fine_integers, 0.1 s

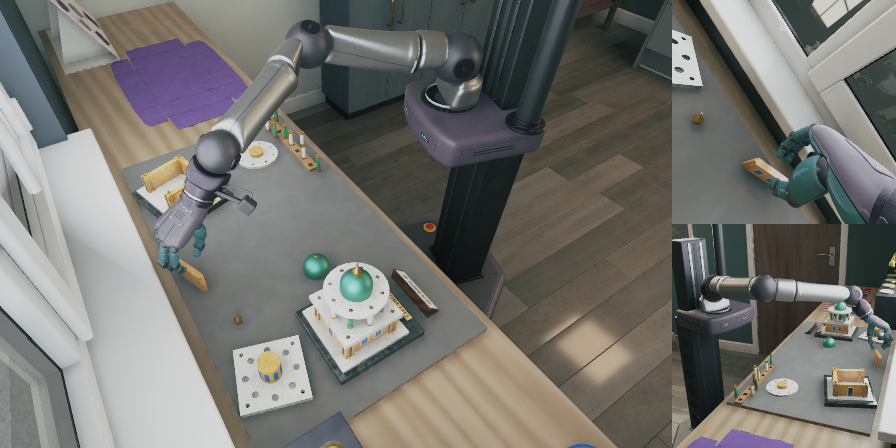R 737 266 91, 10 -14 -99, 81 59 0, 28, tips 15 25 124, 24 68 125, 6 69 125, -10 40 66, -21 39 60. Base. Camera 603 901 798, -18 -66 -73, -96 27 -1
73652,26585,9056,13610,26595,-1117,2838,1467,2523,12429,2383,6843,12546,636,6877,12508,-984,4037,6611,-2117,3896,5958,0,0,0

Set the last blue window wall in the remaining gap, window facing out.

73562,27182,7619,13139,26810,-1210,2849,1462,2483,12426,2382,6874,12548,634,6889,12501,-987,4043,6612,-2092,3889,5961,-3,0,0
